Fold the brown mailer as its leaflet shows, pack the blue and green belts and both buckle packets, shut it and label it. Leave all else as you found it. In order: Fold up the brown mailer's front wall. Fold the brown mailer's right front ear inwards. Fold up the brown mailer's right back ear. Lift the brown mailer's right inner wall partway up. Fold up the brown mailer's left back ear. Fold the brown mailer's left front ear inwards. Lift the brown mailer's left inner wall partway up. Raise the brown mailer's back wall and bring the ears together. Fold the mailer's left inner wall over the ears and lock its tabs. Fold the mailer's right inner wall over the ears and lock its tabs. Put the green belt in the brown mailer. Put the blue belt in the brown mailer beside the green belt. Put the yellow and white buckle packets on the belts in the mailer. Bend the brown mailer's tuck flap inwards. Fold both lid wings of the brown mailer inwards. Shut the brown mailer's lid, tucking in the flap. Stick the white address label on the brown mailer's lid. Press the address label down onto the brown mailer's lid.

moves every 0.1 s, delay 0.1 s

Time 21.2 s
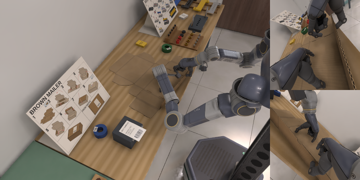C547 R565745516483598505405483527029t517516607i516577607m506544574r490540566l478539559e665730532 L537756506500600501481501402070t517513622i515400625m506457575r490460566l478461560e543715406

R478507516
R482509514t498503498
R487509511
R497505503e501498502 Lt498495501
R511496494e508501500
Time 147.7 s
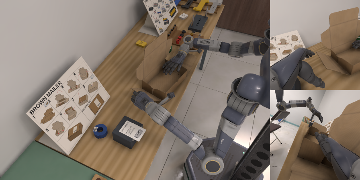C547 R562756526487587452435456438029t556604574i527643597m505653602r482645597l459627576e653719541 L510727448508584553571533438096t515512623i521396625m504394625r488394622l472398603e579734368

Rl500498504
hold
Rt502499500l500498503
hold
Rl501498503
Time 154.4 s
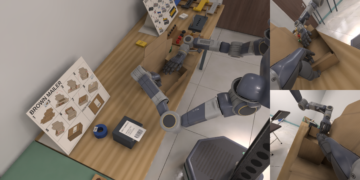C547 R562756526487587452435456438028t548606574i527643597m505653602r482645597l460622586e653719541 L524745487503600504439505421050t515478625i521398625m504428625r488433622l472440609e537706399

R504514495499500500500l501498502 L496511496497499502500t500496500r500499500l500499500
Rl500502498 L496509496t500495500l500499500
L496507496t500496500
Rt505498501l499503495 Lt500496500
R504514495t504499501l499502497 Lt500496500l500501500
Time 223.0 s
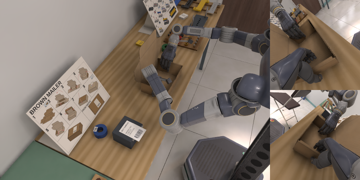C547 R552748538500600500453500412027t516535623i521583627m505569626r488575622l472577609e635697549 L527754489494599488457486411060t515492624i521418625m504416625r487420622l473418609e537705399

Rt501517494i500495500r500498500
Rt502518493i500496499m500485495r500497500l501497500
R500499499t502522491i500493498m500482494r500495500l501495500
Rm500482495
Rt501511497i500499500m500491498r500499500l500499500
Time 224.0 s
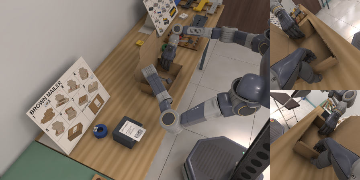C547 R551748538500600500453500412029t516532624i521578626m505572627r488573622l472575609e635697549 L527754489494599488457486411060t515492624i521418625m504416625r487420622l473418609e537705399

Rt500502499i500495501
R501502501
R500503501t500503499m500498500
R500503500
hold
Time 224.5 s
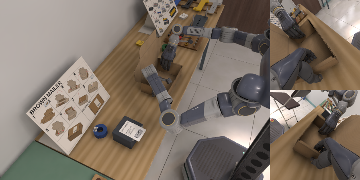C547 R551749538500600500452500412025t516533623i521573627m505572627r488571622l472572610e635697549 L527754489494599488457486411060t515492624i521418625m504416625r487420622l473418609e537705399

Rm500498500
hold
Rm501497500
Rt500497501i500495499m500495498r500498500l501499500
Rt499494501i500487498m499496498r500494500l501495500
hold
Rt500505499i500492498m500496499r500492500l500493500
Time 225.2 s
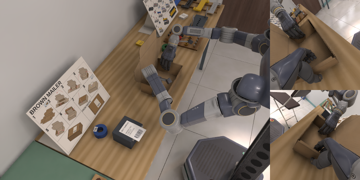C547 R551749538500600500452500412024t515529624i521568626m504569626r487568622l473569610e635697548 L527754489494599488457486411060t515492624i521418625m504416625r487420622l473418609e537705399

Rt502522493i500486495m500493498r500496499
Rt504535485i499479492m500490497r500493498
Rt505536482i499478491m500490496r501492497
Rt505535483i499477491m501490496l500499500
Rm501489496
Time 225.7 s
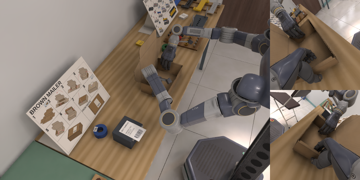C547 R551749538500600500453500412017t515534623i520565625m504566624r487565622l472563610e635697548 L527754489494599488457486411060t515492624i521418625m504416625r487420622l473418609e537705399

hold
Rm500492497
R500498498t505532484i500481493m500493498r500496499l500497500
R499496497r500497499
R499495497t505530484m500494498l500497500
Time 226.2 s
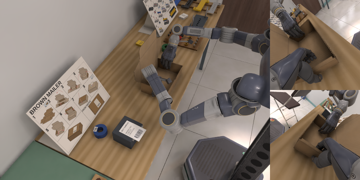C547 R552749539500600500452500412004t515540621i519558623m504559623r488560620l472562610e636697549 L527754489494599488457486411060t515492624i521419625m504416625r487420622l473418609e537705399

R499494498t505531483i501481492m500493497r500496499l500498500
R500494498
R500494499l501496499
hold
hold
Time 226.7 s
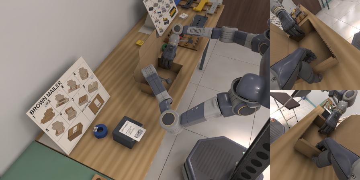C547 R552748539500600500453500412004t515540622i521558624m504559623r488559621l472559610e636697549 L527754489494599488457487410061t515492624i521418625m504416625r487420622l473418609e537705399

hold
hold
hold
R500499499 L502494498t500499501m500499501
R500500498 L502479497t500505501i500492501m500493501r500493501l499494500
R500502498 L503462497t500514501i500484501m500484501r500482501l499483496e491480500
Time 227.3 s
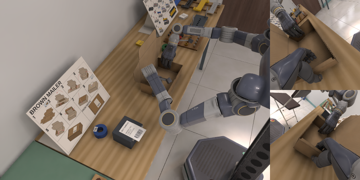C547 R551748538500600500453500412004t516540622i522558624m504559623r488559621l473558609e636697549 L527750488494599487457485411064t515493625i521415626m504414626r487419622l473417609e536703399

R501503499 L506454498500497501500t500519499i500483500m500480500r500478500l499480494e491478497
L514457503504487501500i500485498m500485499r500484499l500486495e495486493
L524466508507476500500r500489499e499496490
L531479513510468500500l500497498
L535490516511464500500l500498499
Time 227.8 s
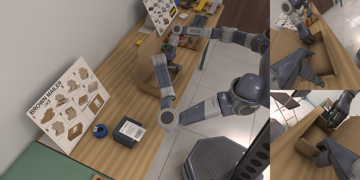C547 R551749538500600500453500412004t516540622i522558625m504558623r488558621l473558609e636697549 L537731491495600494489494401096t515512623i521395624m504394625r487394622l472397603e534698394

L537495517512463500500
L538495519513463500500
L542497527513466501500
L546500535511471501500
Rt503531483m500494498r500497499 L545504539508479502500e516507566
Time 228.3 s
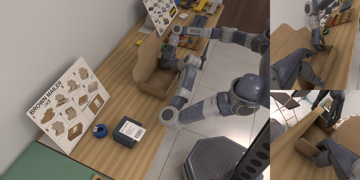C547 R551749538500600500453500412003t516540622i522558625m504558623r488558621l473558609e636697549 L559729505492599513550515415096t515512623i521394624m504394625r487393622l472395602e539708412

L540508538505487503500e517501558
R501500499 L527514529503494502500e515502538
L514517518
L505511507
L502503501
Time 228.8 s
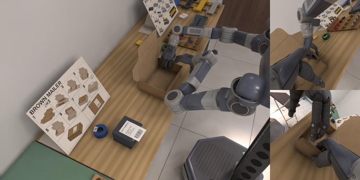C547 R552749539500600500453500412003t516540622i522558625m504558623r487558621l473558609e636697549 L571735519487598516560521423096t515512623i521394624m504394625r487393622l472395602e546709430

hold
hold
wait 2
R501499499 L499500498
hold
hold
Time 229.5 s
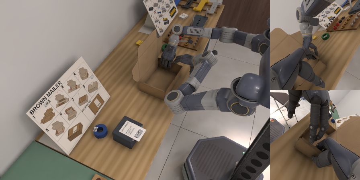C547 R552749538500600500453500412003t516540622i522558625m504558623r487558621l473557609e636697549 L571736519487598516560521423096t515512623i521394624m504394625r487393622l472395602e546709430

R501499499
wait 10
Rt502531483m501494498r501497500l500498499
hold
hold
Rr500496499
hold
hold
hold
hold
hold
hold
hold
hold
Rr501495499l501498499
hold
hold
hold
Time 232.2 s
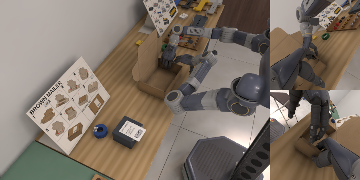C547 R552749538500600500453500412003t516540622i522558625m505558624r488557622l473557608e636697549 L571736519487598516560521423096t515512623i521394624m504394625r487393622l472395602e546709430

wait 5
Rt501531484m500495498r500494498l501499500
hold
hold
hold
hold
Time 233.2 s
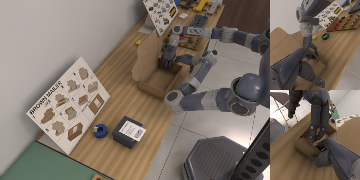C547 R552749538500600500453500412004t516540622i522558625m505558624r488557622l473557609e636697549 L571736519487598516560521423096t515512623i521394624m504394625r487393622l472395602e546709430

hold
hold
hold
hold
hold
hold
hold
hold
hold
hold
hold
Rt501531483r501493497l500499499
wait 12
Rl499500500
hold
hold
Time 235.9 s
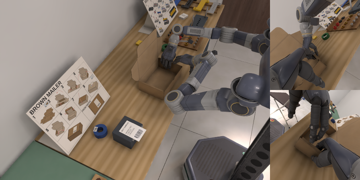C547 R552749538500600500453500412003t516540622i522558625m505558624r488557622l472557608e636697549 L571736519487598516560521423096t515512623i521394624m504394625r487393622l472395602e546709430

hold
hold
hold
hold
Rl501499500
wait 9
R501500499t500528485i498484493m500496498 L497501496500503500500
Rt498521490i498488495m500498499r501494497 L494504494500505500500
Rt497516493i499491497m500499500r501495498l501500500 L496508495501504500500
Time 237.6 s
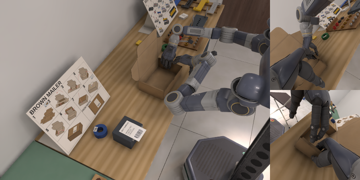C547 R552749538500600500453500412004t516540622i520558625m504558624r488557622l473556608e636697549 L570736518487598516558521421096t515512623i521394624m504394625r487393622l472395602e545709429

Rt497513495i501493498m500500501 L499510497
Rt497510496i501493498r500496498l500502501 L500511498
Rt496509497 L500511499
Rt496508497i500494498m500500499r500497498 L500511497
R501500499t496507497 L499514496499500500500e500503494
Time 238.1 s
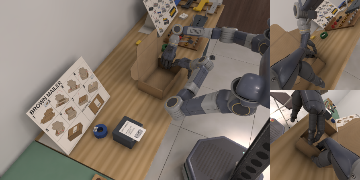C547 R552749538500600500452500412006t514539623i521559625m504559625r488557621l473558609e636697549 L569742517488597519555523420096t515512623i522391623m504394625r487393622l472395602e546713423

R500501499 L498517496i499504502e500502495
Rt498506498i500495499r501498499 L497519496i499508503
R500501500t499507498i500494499m500499500 L496520497i498512505
R500502500r500499500 L495521497i498516506
L496520497i498519507
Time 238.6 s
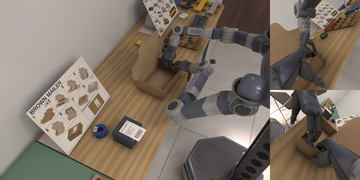C547 R552749538500600500452500412006t513538623i521559626m504559624r488557621l473558609e636697548 L569745517486596524553528420096t515512623i523381618m504394625r487393622l472395602e546715419

Rm500498500 Li497523509
Li497528511
R500503501 L496516498i496531511
Li496533511
Li496535511
Rt500505498i500496498m500499499 Li496535510
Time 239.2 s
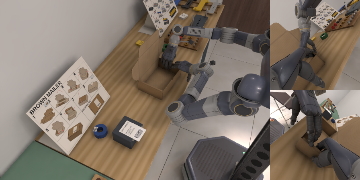C547 R552749538500600500452500412006t514538623i521559626m504558625r488557621l473558609e636697548 L569745517485596525553529420096t515512623i523382619m504394625r487393622l472395602e546715419

Rt500502500i500498500m500499500r500499500
Rt500499500i500501500m500501500r500501500l500501500 Li496534509
Rt500498500i500502500m500502500r500502500l500503500 Li496534509
Rt500497500i500503500m500504500r500504500l500504500
Rt500495500i500504500m500505500r500505500l500505500 Li496534509
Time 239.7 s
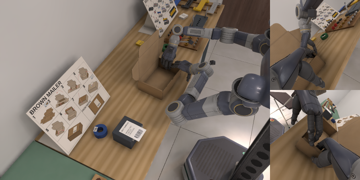C547 R552750538500600500452500412010t514536623i521561626m504561624r488559621l473561609e636698548 L569744517485595526553530421096t515512623i522385620m504394625r487393622l472395602e546715419

R499500500t500487501i500514500m500512501r500514500l500511500
Rt501479501i500520499m500519501r500520500l500517501
Rt501473501i500524499m500524500r500525500l498523500 Li496535509
Rt501471501i500525500m500527500r500526500l499527496
Rt501472499i500522500m500526500r500524500l500523493 Li496535509
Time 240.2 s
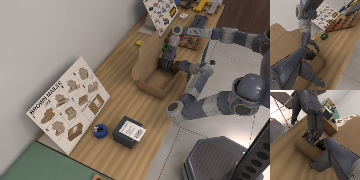C547 R552750538500600500452500412067t514507625i521589626m504588626r488588622l471588609e635698548 L569744517485595526553530421096t515512623i522386621m504394625r487393622l472395602e546715419

Rm500518500l501516493 Li496535509
Ri500508498r500509500 Li497536508
Rr500505500l500503499
Li497536508
Rt500499500 Li497537508
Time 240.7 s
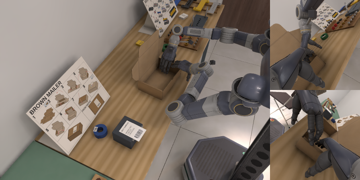C547 R552750538500600500452500412096t515488623i521605624m504606626r487606622l472604603e635698548 L569744517485595526553530421096t515512623i521386621m504394625r487393622l472395602e546715419

Rl500501500
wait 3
L498520495
L498517495i497538508
L499513496
L500508498
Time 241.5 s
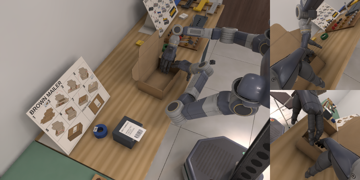C547 R552750538500600500452500412096t515488623i521606624m504606626r487607622l472603603e635698548 L569744517485596525553529420096t515512623i522387621m504394625r487393622l472395602e546715419

L501502499
L502497498
R501498498 L502491497
R501493498 L501483494i499523503e495487508
R501487499 L496476489497499498500i500510501e491485502
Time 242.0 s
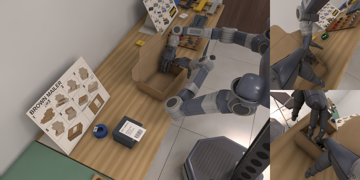C547 R552749538500600500453500412096t515488623i521606624m504606626r487607622l472603603e636697549 L569738517487597519555523420090t515512623i519421629m504394625r487393622l472395602e544711424

R501481500 L484471479498494498500i501488499
R501476499 L472475469498489498500i502476496
R500471498e498485504 L461489461499485497500i502476495e492500468
R500470498e497483504 L454502457499482496500i502484496e495506459
R501469499e498484504 L451507456498482497500e499508457
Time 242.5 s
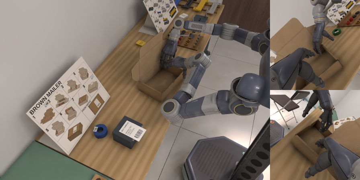C547 R552735538500600500452500412096t515488623i521606624m504606626r487607622l472603603e636691551 L552729500489598514573518433096t515512623i521397625m504394625r487393622l472395602e540709410

R504472503500503500500 L450505456498484498500e502507457
R513486515500513500500 L450503457499486498500e503504456
R522502526500524500500 L450501457499487498500e505502458
R523510527500529500500 L451500458499488498500e507500462
R519511521500530500500 L450500458499489498500e508499466
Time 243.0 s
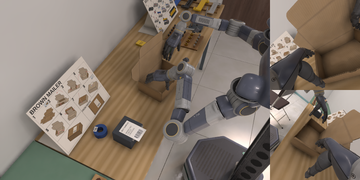C547 R558730546500600500432500427096t515488623i521606624m504606626r487607622l472603603e646690555 L526731478490599509587513453096t515512623i521394624m504394625r487393622l472395602e541712391

R513508513500530500500 L449500457499489499500e507497470
R508504508500531500500 L449500457499488499500e506496474
R504501511500531500500 L449500457499488498500e505495479
R501499520500530500500 L450500457499488498500e504494483
R494496535500529500500 L450500458499488499500e502493487
